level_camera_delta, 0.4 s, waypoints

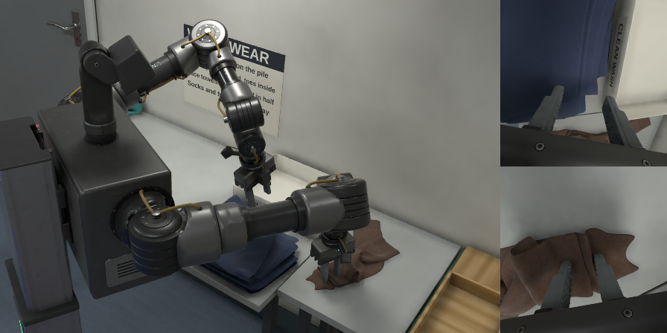R 276 1080 1173, 7 100 3, -89 8 -45, 29. L 76 935 1319, 19 97 18, 70 -26 67, 51. Base. Camera 1847, 3 54 84, 100 -5 0

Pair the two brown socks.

R500503499499500501494 L500500500 B500500500
